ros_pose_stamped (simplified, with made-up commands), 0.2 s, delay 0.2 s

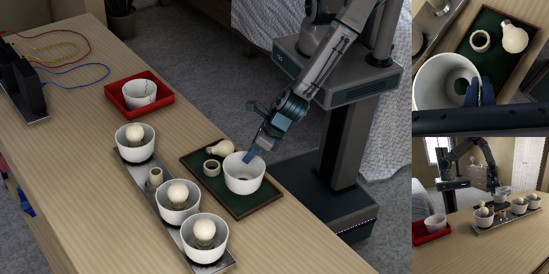R 494 301 88, 42 -23 -88, -68 -72 -14, 6. Camera 1050 1220 1087, -32 -69 -65, -91 42 0
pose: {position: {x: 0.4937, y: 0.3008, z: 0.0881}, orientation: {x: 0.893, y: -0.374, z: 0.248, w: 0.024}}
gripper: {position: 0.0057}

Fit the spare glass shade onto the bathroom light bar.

pose: {position: {x: 0.5608, y: 0.2638, z: 0.1549}, orientation: {x: 0.909, y: -0.332, z: 0.249, w: 0.011}}
gripper: {position: 0.0000}
